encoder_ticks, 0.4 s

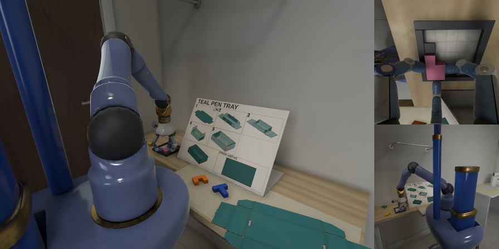R joints -71 52 -30 95 35 42 45, 383 381 17, 1 0 -100, 93 -36 1, 37, tips 0 -30 133, 22 13 133, -20 12 133. Torso joints 490. Base. Camera -40 -386 439, 55 77 -32, 80 -59 -3
1236,2635,1704,3132,2444,2531,2563,37,0,-30,133,22,13,133,-20,12,133,490,0,0,2048

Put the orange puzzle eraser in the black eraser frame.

1236,2560,1703,3209,2411,2523,2501,48,0,-32,133,27,16,133,-27,16,133,490,0,0,2048
